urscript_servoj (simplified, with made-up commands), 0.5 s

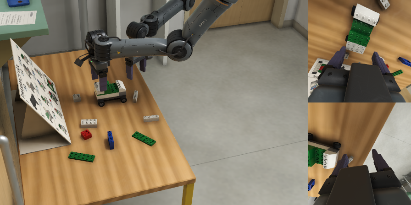R joints -10 9 -37 106 6 -92 91, 296 -65 78, 0 -1 -100, -86 -51 0, 74. L joints 24 -9 -19 65 -61 -90 -89, 479 7 109, 0 0 -100, -16 99 0, 83. Torso joints 518. Base. Camera 751 1492 1183, -26 -74 -62, -95 31 3
right: servoj([-0.1796, 0.1486, -0.6438, 1.8432, 0.1043, -1.6136, 1.5866])
right: rq_move(53)
left: servoj([0.4162, -0.1519, -0.3248, 1.1323, -1.0650, -1.5698, -1.5614])
left: rq_move(30)
set_torso([0.518])
set_base([0.000, 0.000, 0.0000])

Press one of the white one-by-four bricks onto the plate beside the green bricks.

right: servoj([-0.0250, 0.0257, -0.7417, 1.5956, -0.1066, -1.5617, 1.3003])
right: rq_move(25)
left: servoj([0.2796, -0.1299, -0.1485, 1.3494, -0.8289, -1.6812, -1.1766])
left: rq_move(26)
set_base([0.000, 0.000, -0.0001])
